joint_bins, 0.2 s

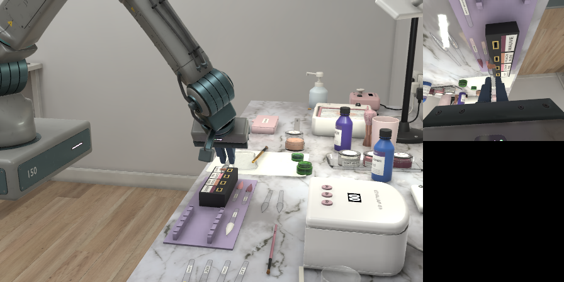R joints 21 44 15 103 40 48 49, 571 62 96, 1 64 -77, -100 -1 -2, 8. Torso joints 481. Base. Camera 782 -959 440, -23 93 -28, 97 23 -1

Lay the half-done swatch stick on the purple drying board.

145 133 120 121 120 143 114 0 128 128 128 128
